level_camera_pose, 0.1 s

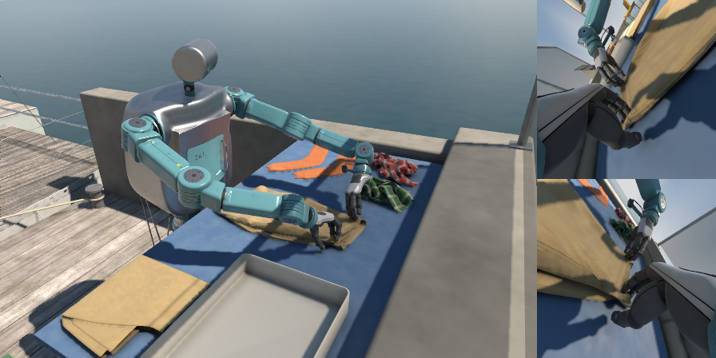R 167 723 975, 27 96 -1, 73 -20 65, 38, tips 15 20 124, 21 73 126, 4 73 125. L 288 725 1135, 12 94 -32, 54 22 82, 38, tips 15 -20 124, 21 -73 125, 4 -74 125. Base. Camera 752, -1 46 89, 100 3 0
R542681494527596499573480565038t500500500i500500500m500500500 L572681534512594468554522582038t500500500i500500500m500500500 B500500500

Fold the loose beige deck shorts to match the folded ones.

R538681490524597502574480565038t500499500i500501500 L574681538512594468554522582038m500500499
